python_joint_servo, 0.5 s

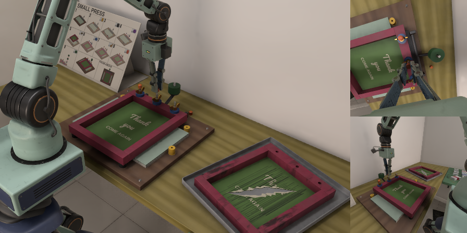R joints -9 28 -13 100 8 53 -96, 526 -10 943, 0 0 -100, 100 -2 0, 14. Torso joints 324. Base. Camera -387 -781 1621, 66 49 -56, 62 -79 3
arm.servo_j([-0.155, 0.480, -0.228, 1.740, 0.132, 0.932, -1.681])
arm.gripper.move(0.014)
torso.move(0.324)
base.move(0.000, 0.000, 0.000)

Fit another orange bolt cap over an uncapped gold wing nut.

arm.servo_j([-0.149, 0.506, -0.220, 1.758, 0.139, 0.893, -1.685])
arm.gripper.move(0.007)
